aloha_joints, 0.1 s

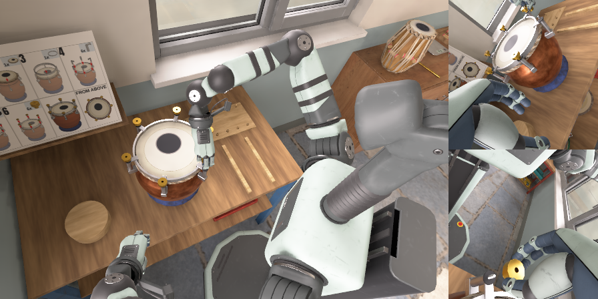R joints 132 31 59 105 37 -59 -121, 388 -65 329, 0 -1 -100, -60 80 0, 20, tips 13 23 104, 20 56 105, 5 55 105, -9 36 46. L joints 149 73 51 123 57 -29 -88, 397 242 322, -3 -1 -100, -51 86 0, 43, tips 13 -12 105, 20 -67 105, 5 -67 105, -8 -34 55. Torso joints 715. Base. Camera 246 316 1012, 13 -54 -83, -90 -42 13
[2.604, 1.274, 0.894, 2.150, 1.003, -0.508, -1.532, 0.54, 0.013, -0.012, 0.105, 0.020, -0.067, 0.105, 0.005, -0.067, 0.105, -0.008, -0.034, 0.055, 2.297, 0.541, 1.033, 1.830, 0.643, -1.024, -2.103, 0.25, 0.013, 0.023, 0.104, 0.020, 0.056, 0.105, 0.005, 0.055, 0.105, -0.009, 0.036, 0.046, 0.715, 0.000, 0.000, 0.000]

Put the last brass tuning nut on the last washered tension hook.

[2.604, 1.274, 0.894, 2.150, 1.003, -0.507, -1.531, 0.53, 0.013, -0.012, 0.105, 0.020, -0.068, 0.105, 0.005, -0.068, 0.105, -0.008, -0.033, 0.055, 2.274, 0.526, 1.031, 1.833, 0.626, -1.001, -2.106, 0.07, 0.013, 0.039, 0.100, 0.019, 0.048, 0.103, 0.005, 0.047, 0.102, -0.009, 0.036, 0.047, 0.715, 0.000, 0.000, 0.000]
